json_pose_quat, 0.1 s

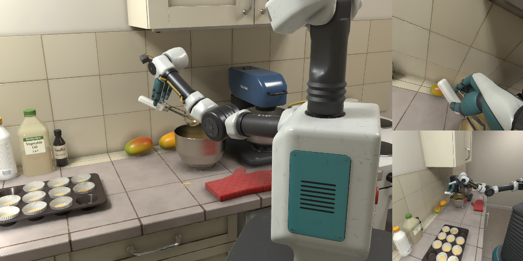R 660 -550 272, 30 5 -95, 53 -84 12, 26, tips 16 33 126, 22 75 129, 2 74 130, -14 74 124, -28 75 110. Camera -54 682 615, 39 -87 -31, -92 -40 -2
{"arm": {"position": [0.660, -0.550, 0.272], "rotation": [0.017, 0.947, 0.281, 0.154], "gripper": 0.026, "thumb": [0.016, 0.033, 0.126], "index": [0.022, 0.075, 0.129], "middle": [0.002, 0.074, 0.130], "ring": [-0.014, 0.074, 0.124], "little": [-0.028, 0.075, 0.110]}}

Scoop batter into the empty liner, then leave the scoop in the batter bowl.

{"arm": {"position": [0.634, -0.599, 0.264], "rotation": [0.036, 0.952, 0.220, 0.212], "gripper": 0.011, "thumb": [0.016, 0.049, 0.122], "index": [0.022, 0.069, 0.128], "middle": [0.003, 0.067, 0.129], "ring": [-0.013, 0.070, 0.124]}}
